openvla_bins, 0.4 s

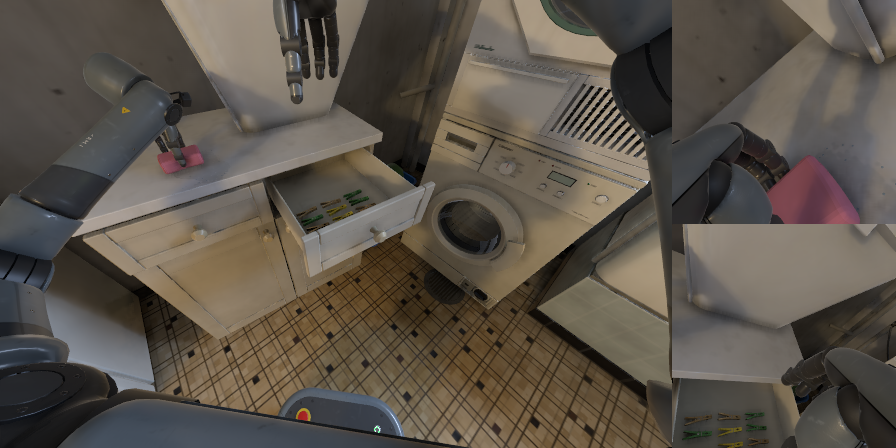R -46 -219 341, 0 68 74, 12 -73 67, 96, tips 17 -13 122, 29 106 124, 6 107 125, -18 107 121. L -423 -189 607, -1 69 72, 51 63 -59, 48, tips 17 -10 124, 26 -75 125, 6 -73 125, -15 -69 122. Camera 522, 0 -68 -74

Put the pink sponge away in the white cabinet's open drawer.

128 128 128 128 128 128 255 128 128 128 128 128 128 128 128 128 128 128 128 138 98 156 128 128 128 87 128 128 128 128 128 128 128 128 128 128 128 128
